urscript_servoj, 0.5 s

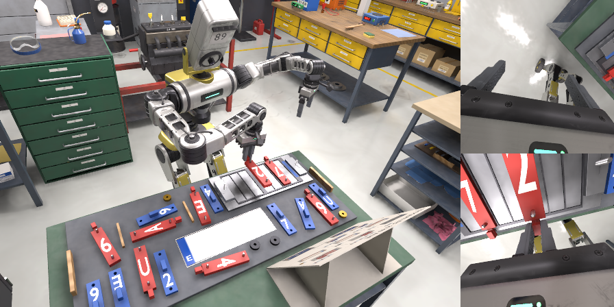R joints 89 13 -84 107 -89 100 109, 342 3 106, 0 -7 -100, -25 -96 7, 14. L joints 145 89 -124 117 101 -108 44, 319 399 184, 0 0 -100, 24 -97 0, 110. Torso joints 386. Base. Camera 930 -695 860, -54 55 -63, 67 74 7
servoj([1.5484, 0.2256, -1.4653, 1.8716, -1.5525, 1.7418, 1.9039]) # right
rq_move(223) # right
servoj([2.5300, 1.5457, -2.1715, 2.0488, 1.7622, -1.8778, 0.7729]) # left
rq_move(0) # left
set_torso([0.386])
set_base([0.000, 0.000, 0.0000])

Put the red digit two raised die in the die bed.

servoj([1.5677, -0.2581, -1.5077, 1.2861, -1.5973, 1.7047, 1.8006]) # right
rq_move(255) # right
set_base([0.000, 0.000, -0.0004])
